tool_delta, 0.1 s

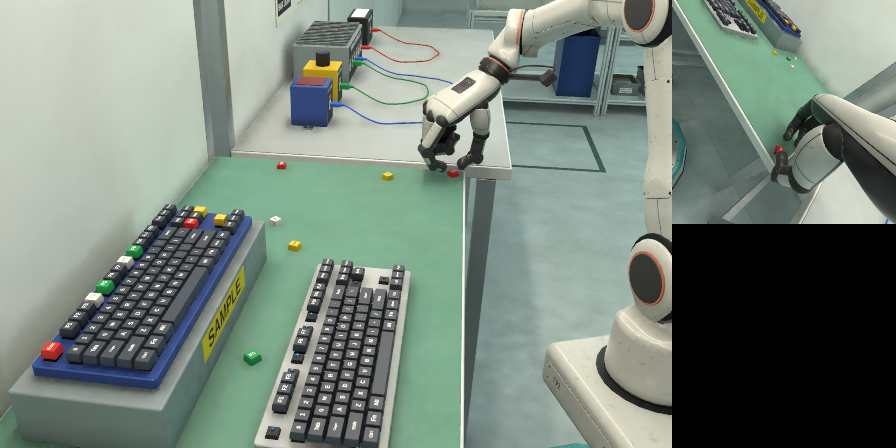R 223 554 1247, -5 100 -2, -93 -6 -36, 10, tips 24 44 155, 25 90 156, 9 62 105, -14 57 94, -31 56 84. Camera 564, 0 47 88, 100 0 0

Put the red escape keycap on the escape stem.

R501499507500500500499t500500500i500500500m500500500r500500500l500500500
